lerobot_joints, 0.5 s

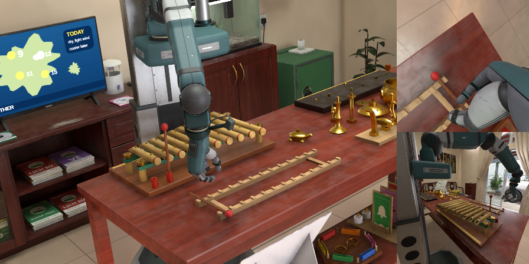R joints 11 75 54 61 54, 643 -72 912, -40 57 -72, 23 -70 -68, 6, tips 15 32 124, 15 62 125, 7 43 74. Torso joints 801. Base. Camera 1932 -493 1551, -89 27 -36, 32 94 -10
{"j1.pos": 10.5, "j2.pos": 74.8, "j3.pos": 54.5, "j4.pos": 61.2, "j5.pos": 54.0, "grip.pos": 6, "thumb_x.pos": 15.2, "thumb_y.pos": 31.8, "thumb_z.pos": 124.1, "index_x.pos": 15.4, "index_y.pos": 61.7, "index_z.pos": 125.2, "middle_x.pos": 6.6, "middle_y.pos": 43.3, "middle_z.pos": 74.4, "t1.pos": 800.5, "forward.pos": 0.0, "left.pos": 0.0, "turn_left.pos": 0.0}

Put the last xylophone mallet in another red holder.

{"j1.pos": 10.5, "j2.pos": 85.1, "j3.pos": 45.9, "j4.pos": 58.9, "j5.pos": 54.2, "grip.pos": 6, "thumb_x.pos": 15.3, "thumb_y.pos": 31.6, "thumb_z.pos": 124.2, "index_x.pos": 15.0, "index_y.pos": 62.0, "index_z.pos": 125.2, "middle_x.pos": 6.6, "middle_y.pos": 43.3, "middle_z.pos": 74.5, "t1.pos": 800.6, "forward.pos": 0.0, "left.pos": 0.0, "turn_left.pos": 0.0}
